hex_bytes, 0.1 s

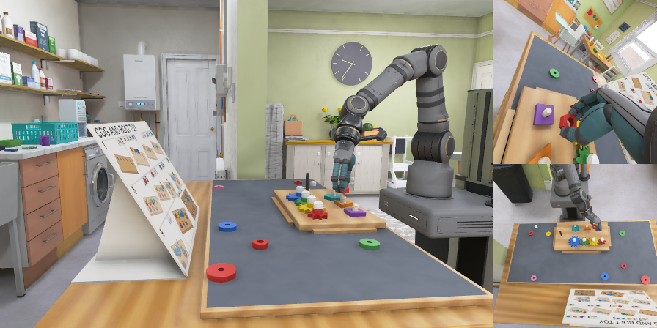R 239 170 792, 0 100 0, -55 0 -84, 23, tips 13 21 104, 17 56 105, 4 56 105. Base. Camera 265, 0 14 99, 100 -1 0

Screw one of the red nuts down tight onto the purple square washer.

84C80A8317F17FA84CE70800800800800800800800800800800800800
